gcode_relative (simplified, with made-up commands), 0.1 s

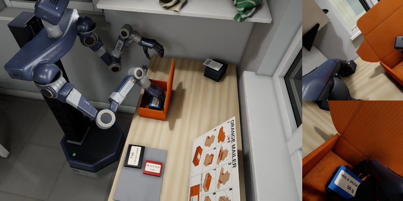R 543 37 834, 0 0 -100, 100 0 0, 65, tips 16 7 125, 21 87 126, 4 87 125, -12 87 122, -28 84 110. L 486 264 976, 42 -4 -91, -90 8 -42, 72, tips 15 -3 124, 21 -91 125, 4 -91 126, -13 -91 121, -27 -89 109. Base. Camera 723 -834 1872, -15 63 -76, 97 22 -1

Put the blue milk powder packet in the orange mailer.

T1 G91 G1 X0.0 Y0.0 Z0.0 A0.0 B0.0 C0.0 S66.3
T1 M100 (thumb) 0.0 -3.3 0.0
T1 M100 (index) 0.0 2.1 0.0
T1 M100 (middle) -0.1 1.6 0.1
T1 M100 (ring) 0.0 2.0 0.0
T1 M100 (little) 0.0 2.0 0.0
T2 G91 G1 X0.0 Y0.0 Z0.0 A0.0 B0.0 C0.0 S72.9
